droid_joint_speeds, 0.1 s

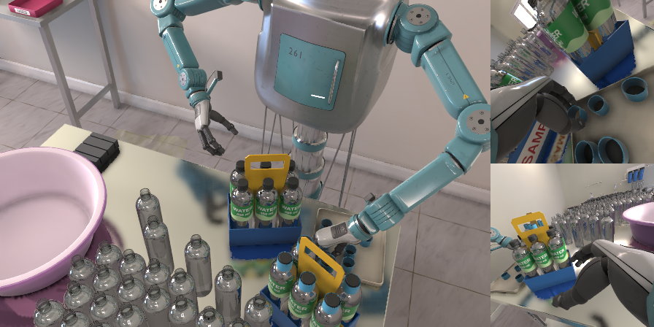R joints 29 69 -68 123 30 -8 89, 346 -131 166, -9 81 -57, 99 11 0, 77, tips 15 1 124, 22 93 125, 4 92 125. L joints 65 53 -100 82 106 -25 -44, 467 257 41, 0 0 -100, -57 82 0, 28, tips 15 -25 124, 21 -67 125, 4 -68 125. Torso joints 442. Base. Camera 1123 385 1003, -61 -36 -71, -52 85 2

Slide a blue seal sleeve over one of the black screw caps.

[0.00, 0.00, 0.00, 0.00, 0.00, 0.00, 0.00, 0.19, 0.000, 0.000, 0.000, 0.000, 0.000, 0.000, 0.000, 0.000, 0.000, 0.55, 0.29, -0.26, 0.69, -0.77, -0.08, 1.20, 0.86, 0.000, 0.000, 0.000, 0.000, 0.000, 0.000, 0.000, 0.000, 0.000, 0.000, 0.000, 0.000, 0.00]
